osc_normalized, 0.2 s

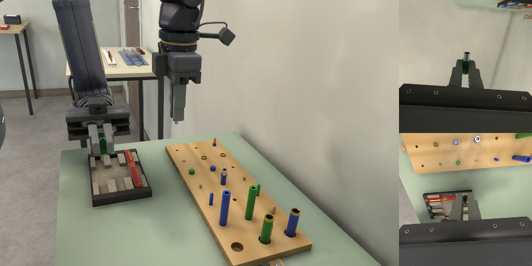R 513 -143 159, 0 1 -100, 0 -100 -1, 8. L 370 -197 135, -1 -100 0, 100 -1 0, 10. Base. Camera 347 -657 374, 35 83 -43, 93 -36 6

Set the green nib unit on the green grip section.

[-0.235, -0.151, 0.099, 0.000, 0.000, 0.000, 1.00, 0.000, 0.000, 0.000, 0.000, 0.000, 0.000, 1.00, 0.000, 0.000, 0.000]
